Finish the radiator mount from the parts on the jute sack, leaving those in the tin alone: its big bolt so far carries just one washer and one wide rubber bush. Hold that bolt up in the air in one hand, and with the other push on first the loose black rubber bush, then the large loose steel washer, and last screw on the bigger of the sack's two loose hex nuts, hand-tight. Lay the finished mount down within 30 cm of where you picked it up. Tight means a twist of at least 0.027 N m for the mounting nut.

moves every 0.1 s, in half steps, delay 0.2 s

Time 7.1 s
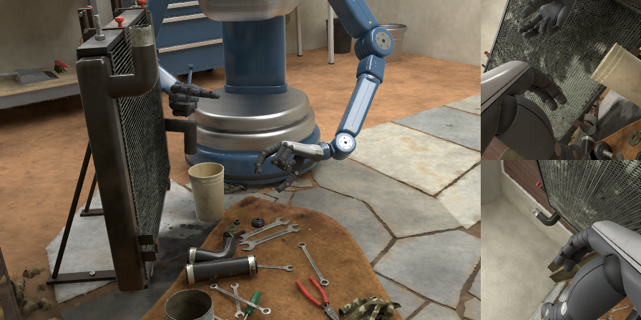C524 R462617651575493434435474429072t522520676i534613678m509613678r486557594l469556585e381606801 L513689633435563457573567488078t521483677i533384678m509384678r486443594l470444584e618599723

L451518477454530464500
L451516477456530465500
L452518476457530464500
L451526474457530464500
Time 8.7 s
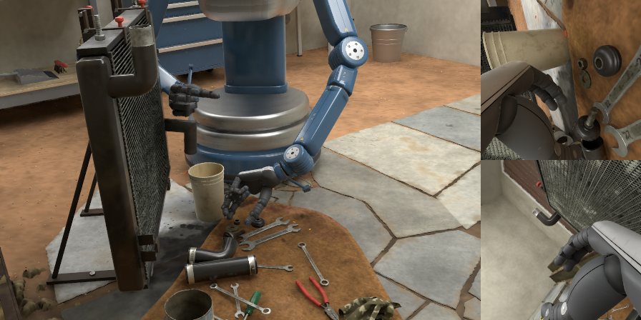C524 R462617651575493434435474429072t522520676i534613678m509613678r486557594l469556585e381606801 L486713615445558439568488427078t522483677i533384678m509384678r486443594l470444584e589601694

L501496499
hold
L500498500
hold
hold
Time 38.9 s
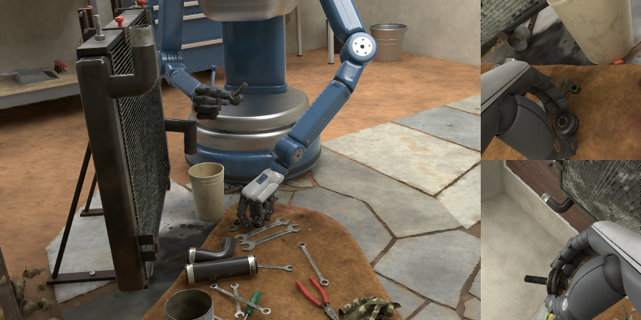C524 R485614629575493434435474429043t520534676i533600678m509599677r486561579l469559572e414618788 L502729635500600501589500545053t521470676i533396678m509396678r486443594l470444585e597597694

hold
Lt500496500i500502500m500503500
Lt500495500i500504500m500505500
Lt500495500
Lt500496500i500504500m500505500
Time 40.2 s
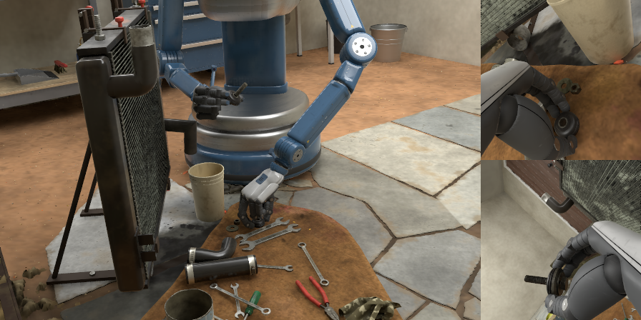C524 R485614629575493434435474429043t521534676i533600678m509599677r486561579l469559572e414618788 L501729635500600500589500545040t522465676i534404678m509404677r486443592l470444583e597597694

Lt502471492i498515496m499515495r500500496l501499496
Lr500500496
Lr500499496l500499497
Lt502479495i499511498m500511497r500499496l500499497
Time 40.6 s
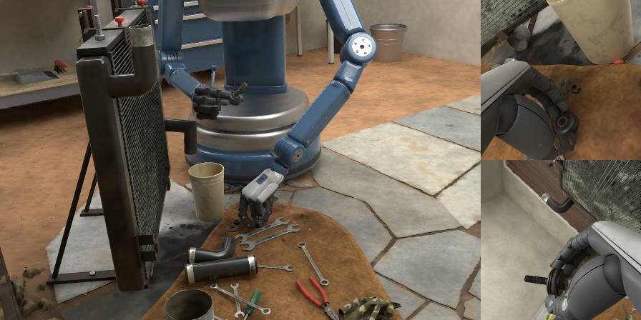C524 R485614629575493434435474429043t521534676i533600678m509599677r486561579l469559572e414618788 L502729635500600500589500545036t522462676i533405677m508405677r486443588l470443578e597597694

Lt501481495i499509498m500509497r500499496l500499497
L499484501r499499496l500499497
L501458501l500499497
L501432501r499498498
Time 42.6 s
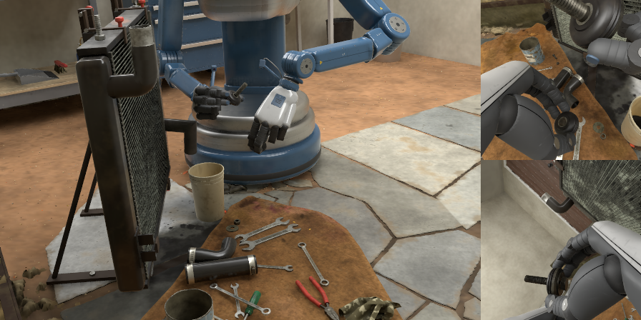C524 R485614629575493434435474429043t521534676i533600678m509599677r486561579l469559572e414618788 L507649625475593528540483590036t521462676i533405678m509405677r486439579l469440572e625584700

L512398484520466505500
L512396484520466507500
L510396482520466507500
L509396484520468505500
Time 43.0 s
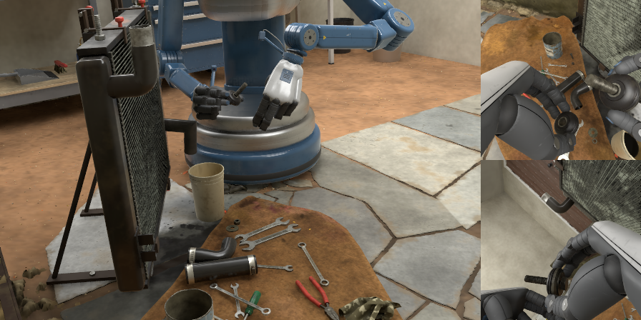C524 R485614629575493434435474429043t521534676i533600678m509599677r486561579l469559572e413618788 L509627622463587532516472595036t521462676i533405678m509405677r486439579l469440572e627580697

Rt506540487i498478494 L511396485520468505500
L509396487522466506500
L509396487520466507500
L497416492519470506500
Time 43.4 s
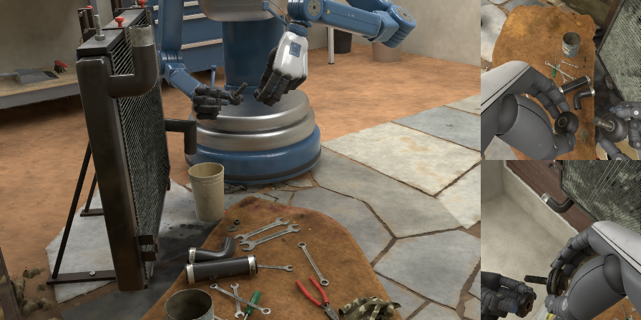C524 R485614629575493434435474429043t521534676i534600678m509599677r486561579l469559572e414618788 L511605619450580532493459591036t521462676i533405678m509405677r486439579l469440572e627577692

L476450503517474505500
L461488513513482504500t504472492
L458518516
L470524513
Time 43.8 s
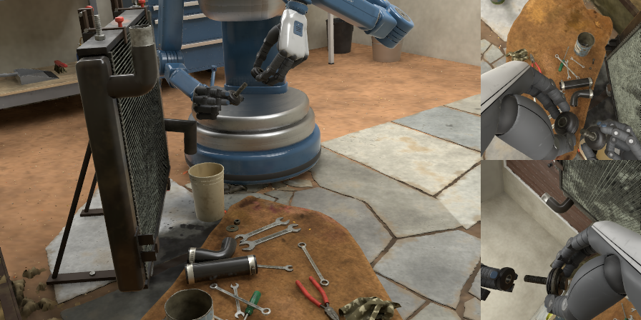C524 R485614629575493434435474429043t521534676i534599678m509598677r486561579l469559572e414618788 L508590618439574529476448582036t521462676i533405678m509405677r486439579l469440572e623575686

L485512508500500500500
hold
hold
L499498501
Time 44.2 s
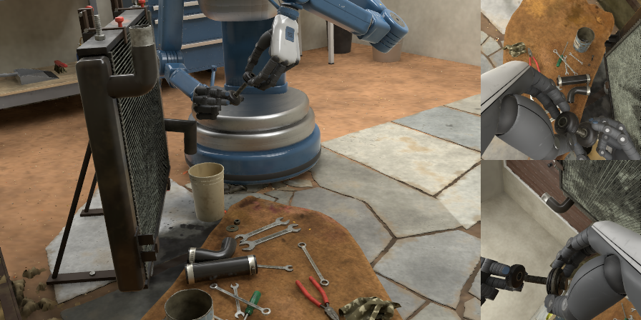C524 R485614629575493434435474429043t521534676i534599678m509598677r486561579l469559572e414618788 L503594620438573529474447580036t522462676i533405678m509406677r486439579l469440572e619579686

L497500503
L495506506499498501500
L493508507
L493510510497496503500e506504511
L495506506
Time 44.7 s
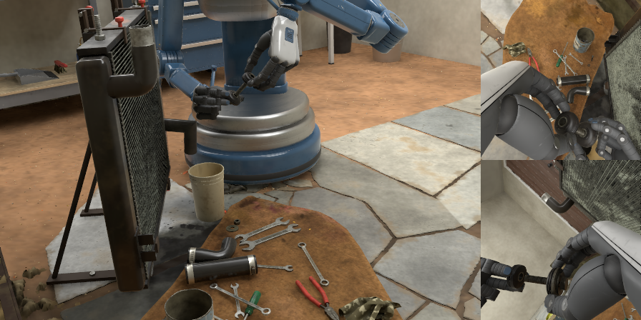C524 R485614629575493434435474429043t521534676i534599678m509598677r486561579l469559572e414618788 L503595620438573528474447581036t522462676i533405678m509406677r486439579l469440572e619579686

hold
L499498501
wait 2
L499498504
L496500504
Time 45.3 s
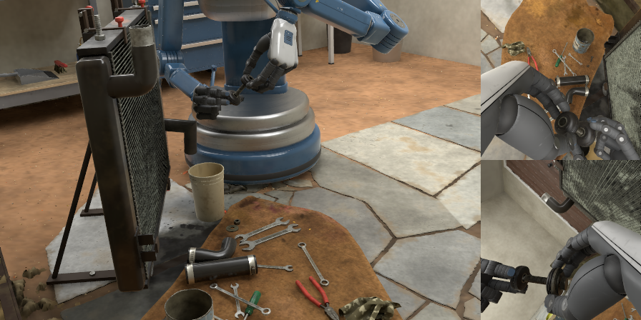C524 R485614629575493434435474429043t521534676i534599678m509598677r486561579l469559572e414618788 L502597621436572526473447581036t522462676i533405678m509406677r486439579l469440572e619580688

L495502506
L493502505
L494502503
L494502503
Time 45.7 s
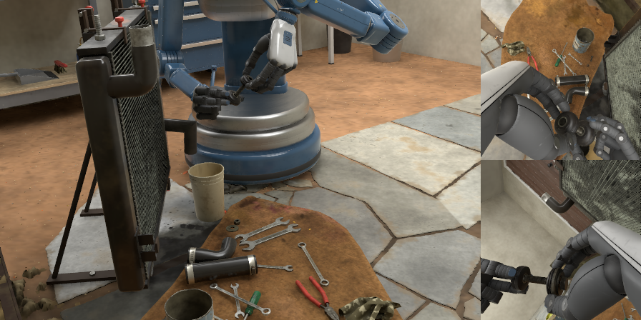C524 R485614629575493434435474429043t521534676i534599678m509599677r486561579l469559572e414618788 L501597621436573526473447581036t522462676i533405678m509406677r486439579l469440572e619580688

hold
L496502504
hold
L496500504
hold
L501494501
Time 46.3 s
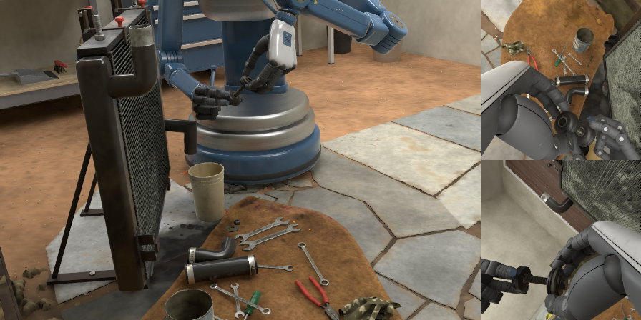C524 R485614629575493434435474429043t521534676i534599678m509599677r486561579l469559572e413618788 L501598621436573526473447581036t522462676i533405678m509406677r486439579l469440572e619581688

L506488500
L506490500
Lt502473492i498514496
hold
hold
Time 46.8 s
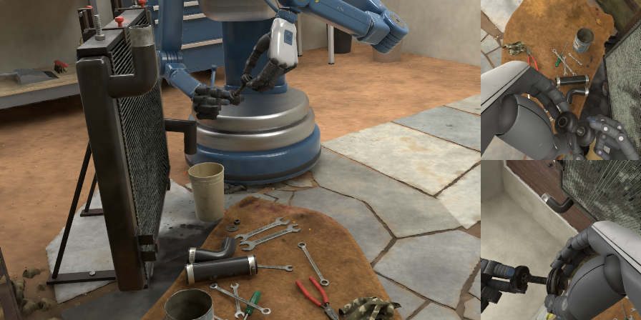C524 R485614629575493434435474429043t521534676i534599678m509598677r486561579l469559572e414618788 L502597621436572526473447581036t522462676i533405678m509406677r486439579l469440572e620580688

L497498500
L494500500
L493502502
L494502503
L496502504499498501500
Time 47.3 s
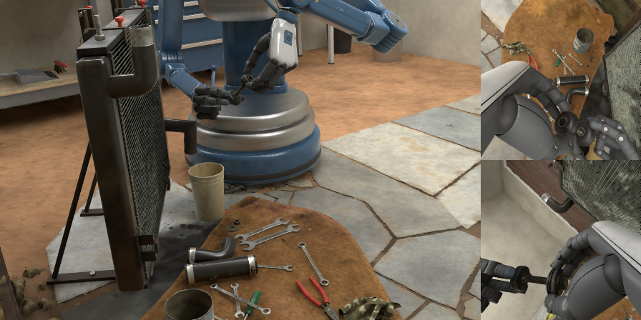C524 R485614629575493434435474429043t521534676i534599678m509598677r486561579l469559572e414618788 L501597621436572527473447581036t521462676i533405678m509406677r486439579l469440572e619580688

L494502503
L494502503500500500500
hold
R503494500
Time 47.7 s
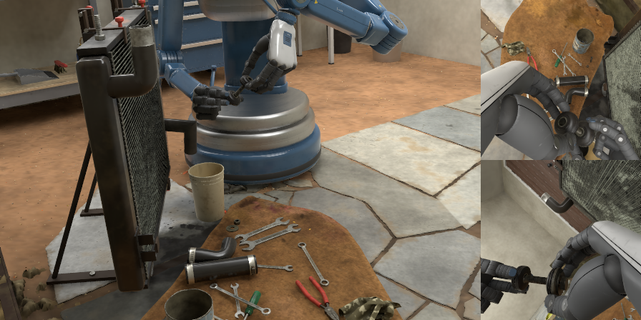C524 R485614629575493434435474429043t521534676i534599678m509599677r486561579l469559572e413618788 L501598621436572526473448581035t521462676i533405677m509406677r486439579l469440572e619581689

hold
L497498503
Rt506540487i496477493m499481493 L503494503
L507490501
L506490500
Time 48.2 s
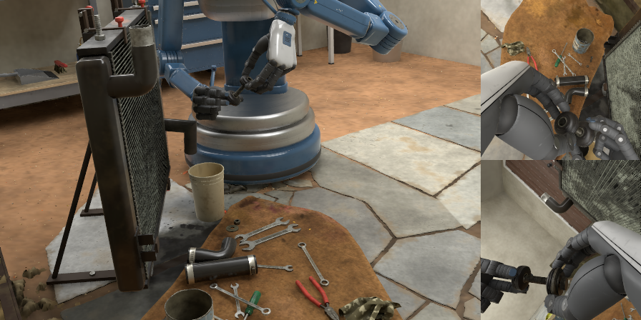C524 R485614629575493434435474429043t521534676i534599678m509599677r486561579l469559572e414618788 L501598621436572526473447581035t521462676i533405677m509406677r486439579l469440572e619581688

hold
L500496500
hold
hold
L497498500
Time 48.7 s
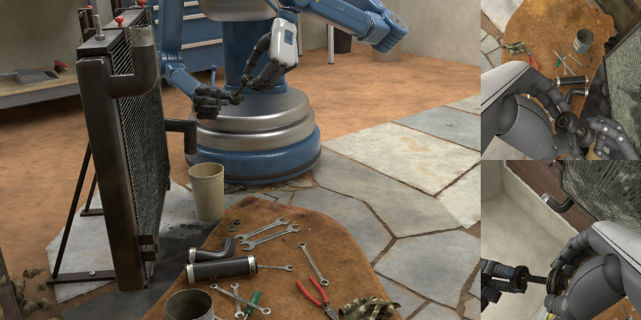C524 R485614628575493434435474429043t522534676i533600678m508598677r486561579l469559572e414618788 L502596621436572526473447581035t521462676i533405677m509406677r486439579l469440572e620580688

L496500499501502499500
L494502500
L494502500501502499500
hold
hold
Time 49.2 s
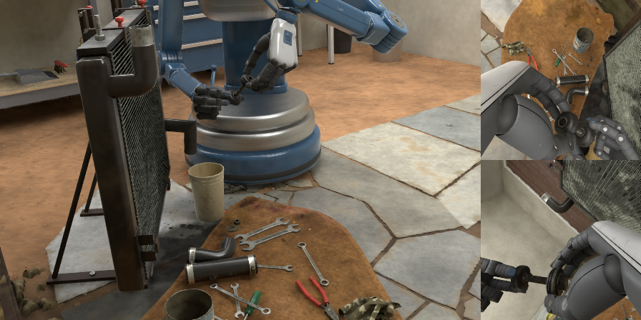C524 R485614628575493434435474429043t522534676i533600678m508598677r486561579l469559572e414618788 L501597621437572527474447580035t521462676i533405677m509406677r486439579l469440572e619580687

hold
Rt504540487i498477493
L499498501
L496500502
L496502502
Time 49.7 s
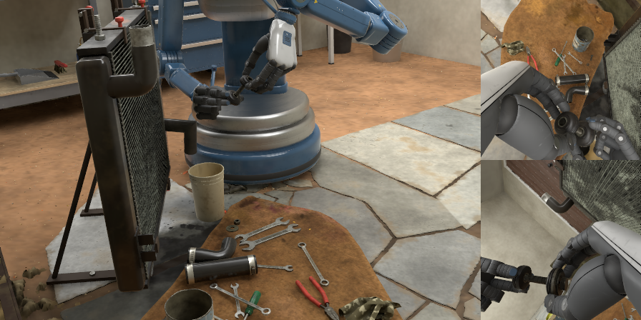C524 R485614629575493434435474429043t522534676i533600678m508598677r486561579l469559572e414618788 L501597621437573528474447580035t521462676i533405677m509406677r486439579l469440572e618580687

L496502502
L496500504
hold
hold
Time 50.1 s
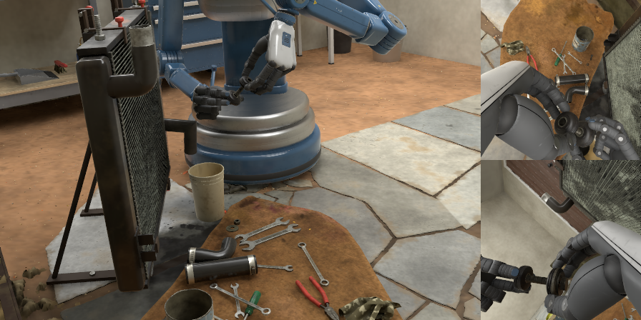C524 R485614628575493434435474429043t521534676i534599678m508598677r486561579l469559572e414618788 L500598621437573528474447580035t521462676i533405677m509406677r486439579l469440572e618581687

hold
L490508505
L481520509
L475524513
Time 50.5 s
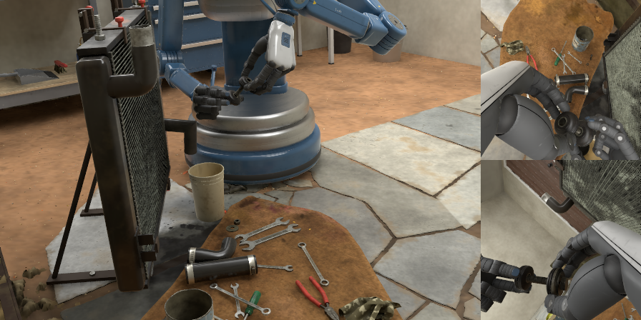C524 R485614629575493434435474429043t521534676i534599678m508598677r486561579l469559572e414618788 L500598621437573528474447580035t521462676i533405677m509406677r486439579l469440572e618581687

L478522512
L479520511
L483516509
L488510508
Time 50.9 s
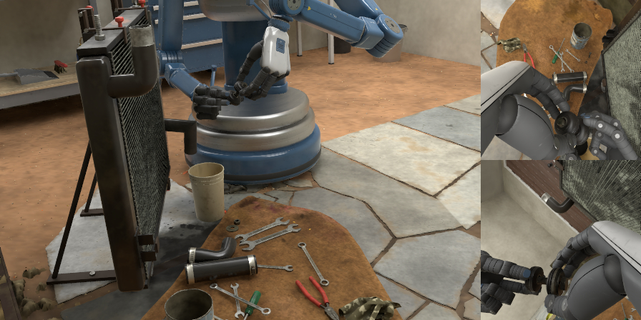C524 R485614628575493434435474429043t521534676i534599678m508598677r486561579l469559572e414618788 L496603623437573528474447580037t521463676i533405678m509405677r486439579l469440572e615584688

L492506506
hold
Rt503540487
L499498501
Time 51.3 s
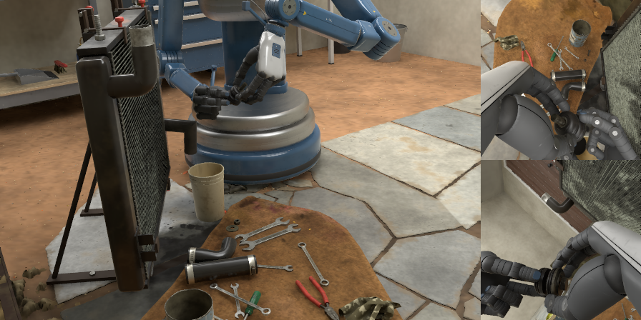C524 R485614628575493434435474429043t521534676i534599678m508598677r486561579l469559572e414618788 L493606624437573528474446580038t521464676i534405678m509405678r486439579l469440572e613586689

hold
hold
Lt503478494i499511497m500511496
Lt501492499i499504499m500504499
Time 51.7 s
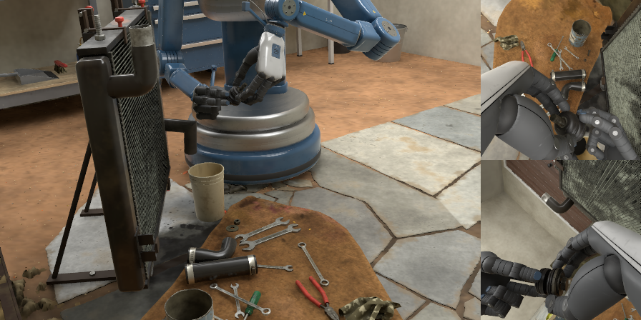C524 R485614629575493434435474429043t520534676i534599677m508598677r486561579l469559572e414618788 L493607624437573528474447580038t521464676i534405678m509405678r486439579l469440572e613586689

Lt500501500i499500500m500499500
Li499499500
Li500499500
Lt500500499i500499500m500499500
Lt500502500i500497500m500497500
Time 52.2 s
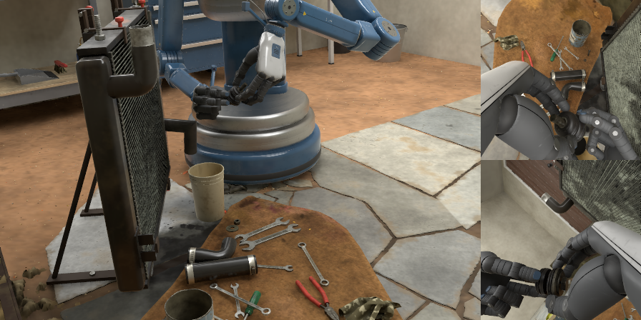C524 R485614629575493434435474429043t520534676i534599677m508598677r486561579l469559572e414618788 L493607624437573528474447580043t521467676i534403678m508403678r486439579l469440572e613586689

Rt506540487 Lt500506500i500493500m500492500r500502503l501502503
Li500492500m501492500r500504505l500502504
Lt501503500i500496500m500495500r500503509l501503508
Lm500499500r500500506l500501505
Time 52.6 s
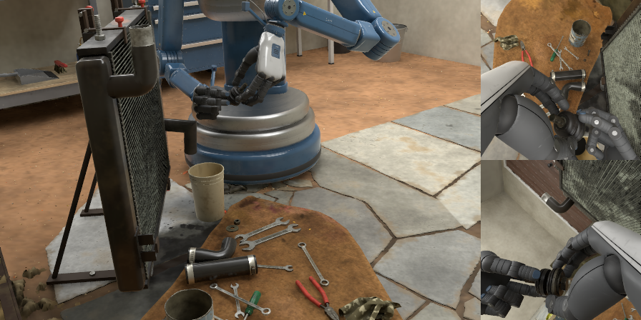C524 R485614629575493434435474429043t520534676i534599677m508598677r486561579l469559572e414618788 L493607624437573528474447580054t520471676i534396678m509396678r486441582l469442575e613586689

Lm500501500r500500504
Lr500500503l500500502
Lr500500503l501500502
Lr500500503l501500502
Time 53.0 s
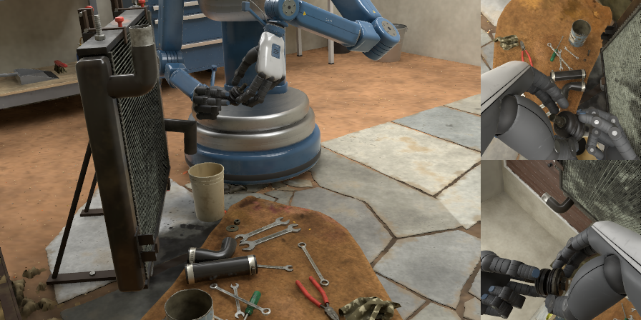C524 R485614629575493434435474429043t520534676i534599677m508598677r486561579l469559572e414618788 L493607624437573528474447580056t521472676i534395678m509395678r486442589l469443580e613586689

L501494499t500502500i500498500m500498500r500500503l501500502
L517478493t500506500i500495500m500494500
L529464489t500506500i500494500m500494500r500501502l500501502
Re485498489 L524470492
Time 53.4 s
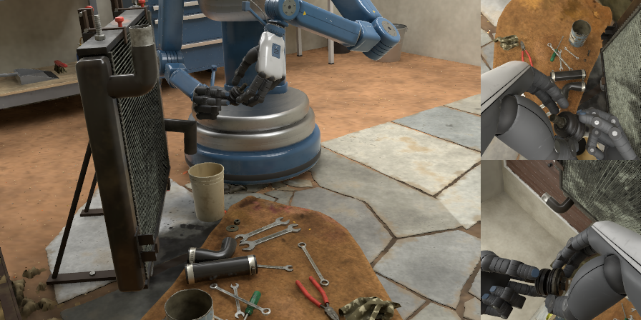C524 R485614628575493434435474429043t520534676i534599677m508598677r486561579l469559572e414618788 L494605624437573528474447580060t521474676i534393678m509393678r486442593l470443583e614585689

Re469496480
Re460494475 Ll501500501
Re458492472
Re455490470
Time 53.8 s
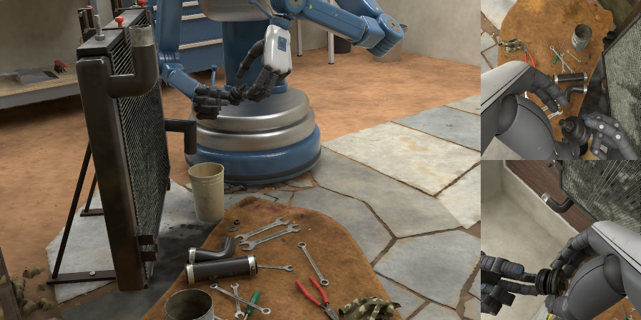C524 R485614629575493434435474429043t520534676i534599677m508598677r486561579l469559572e411618787 L497601622437573528474447580068t521478676i534389678m509389678r486443594l469444584e616583688

Re453488466
R499498501500500500500e459488471 L503498500496500502500
R494496500503504500500e488496492 L515496492485500511500
R492496500507506501500 L526498489473502521500
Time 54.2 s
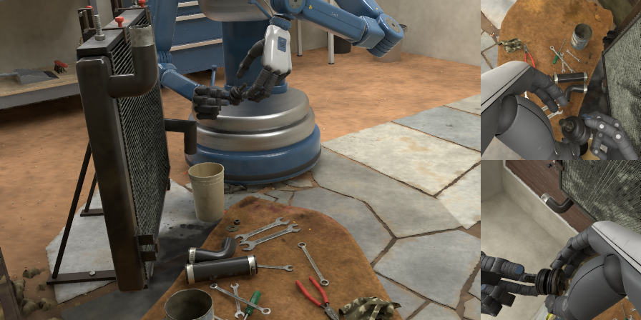C524 R485614628575493434435474429043t520534676i534599677m508598677r486561579l469559572e401616781 L497602622437573528474447581068t521478676i534389678m509389678r486443594l470444585e616583688

R492494500509508502500 L525512490463500529500
R490496502510508501500 L514526496461500532500
R489496501510510501500 L508534500462498533500
R489496501510510501500e545508530 L508534500464496534500
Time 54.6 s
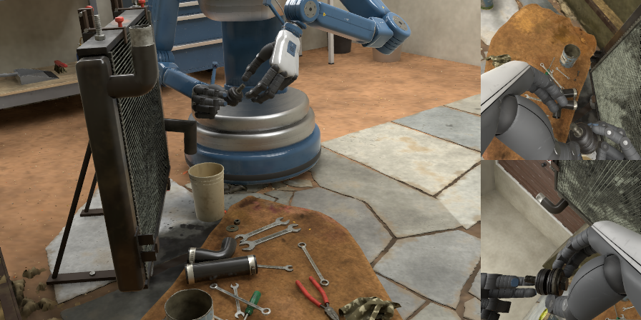C524 R483614628572497430432477431043t520534676i534599677m508598677r486561579l469559572e403616783 L501603619427566514483461590068t521478676i534389678m509389678r486443594l470444585e625584701

R489496501508510500500 L508536500462496536500
R487496499508510500500e536504519 L506540500461496537500e486544614
R487496499510510501500e533504517 L504540501461494537500e464554608
R489496501510510501500t507540488i497477493m501482494e520502510 L502536504465492536500e462546584
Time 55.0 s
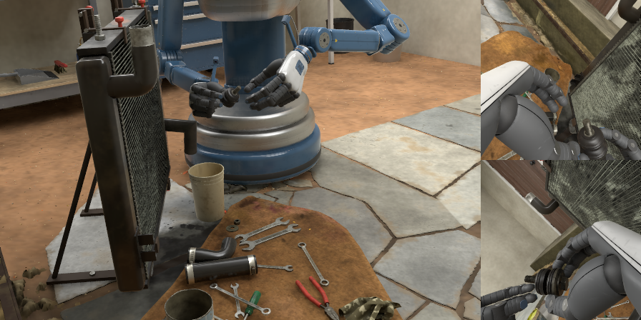C524 R480614628567503426427482434043t520534676i534599677m508598677r486561579l469559572e413618791 L501610618412548499490484598068t521478676i534389678m509389678r486443594l470444585e632589723

R490494502507508501500 L497532503469492534500e479522541
R492496500507508501500 L493528502471492533500
R490496499508508500500 L489526503471492533500
R490496499508508500500 L483526507471492533500
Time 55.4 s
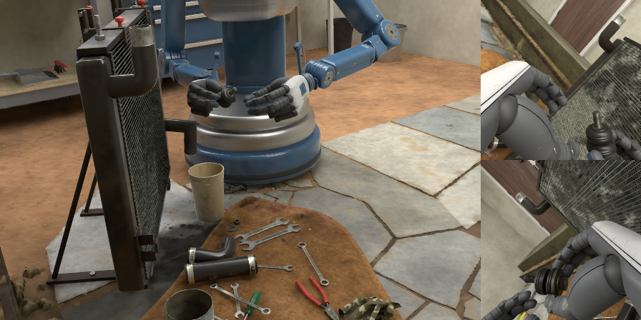C524 R478614627562509422423485438044t521534676i534599677m509598677r486561579l469559572e417618793 L501616618403523487488506599068t521478676i534389678m509389678r486443594l470444585e628595738

R487496499509508502500 L476526511471492535500
R487496499511510502500 L468526514467490540500
R489494498511510502500 L461524516465490544500
R489496498511510502500e491500483 L456522519464490546500
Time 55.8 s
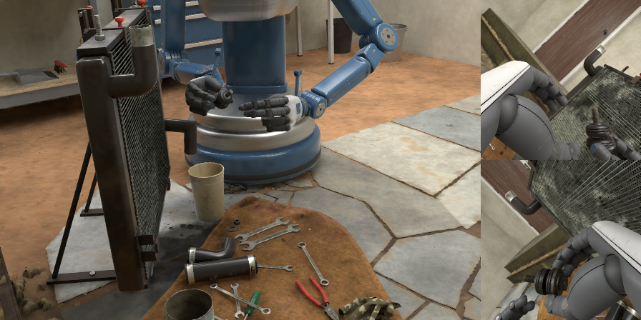C524 R475614627557515419419489442044t522534677i534599677m509598677r486561579l469559572e417618793 L497620619402494480479524595068t521478676i534389678m509389678r486443594l470444585e624597731

R487494499510510501500e483500480 L456520519466488547500
R486494498511510499500e483500477 L456520519466486547500
R489496498510508501500e492500479 L459516519470488543500
R490496499509508502500 L463512517475490537500
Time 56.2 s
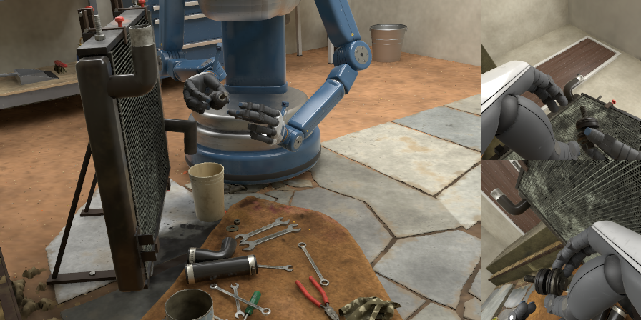C524 R472614626550523416415494448044t522534677i534599677m509598677r486561579l469559572e415618790 L490623622413457478460538584068t521478676i534389678m509389678r486443594l470444585e599610727

R494496500507504501500 L474506511483492525500
R497496500503502500500
hold
hold
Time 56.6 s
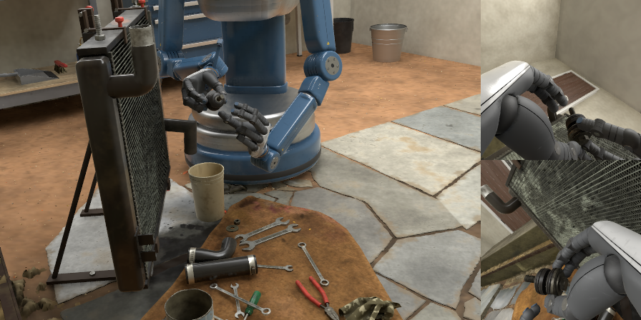C524 R470614626546529416413497451044t522534677i534599677m509598677r486561579l469559572e415619787 L484625626427435480445540573068t521478676i534389678m509389678r486443594l470444585e569616721

hold
L497496500
L486484498t500498500i500501500m500501500r500500499
L474470496501500501500t501491500i499504500m500505499r500499497l500500498
L470466494t500499500i500501500m500501500r500500499l500500499
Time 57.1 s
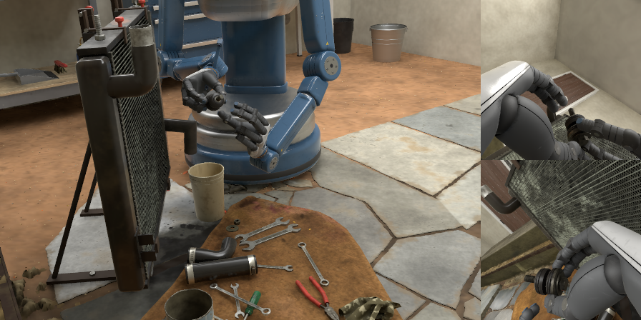C524 R470614626546529416413496452044t522534677i534599677m509598677r486561579l469559572e415619787 L484625625427435481445540574068t521478676i534389678m509389678r486443594l470444585e569616721

L473472494t500491499i500505499m500505499r500500498l500500498
L478476494t499504500i500499500m500499500r500500501l500500501
L483480495
L489488498
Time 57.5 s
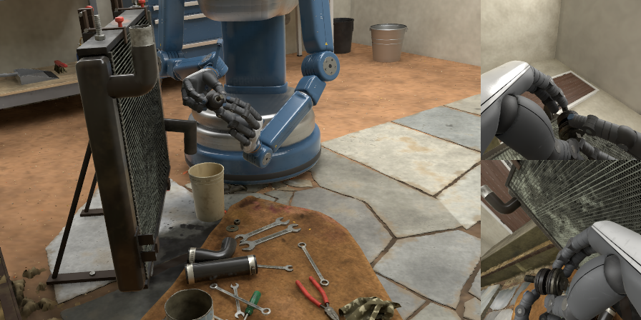C524 R470614626546529416413496452044t522534677i534599677m509598677r486561579l469559572e415619787 L478619624427435480445539574060t522473676i534392678m509392678r486443592l470444584e568616721

Lr500500501
Rt504540487
Lm500499501
Lt500498500i500501500m500501500
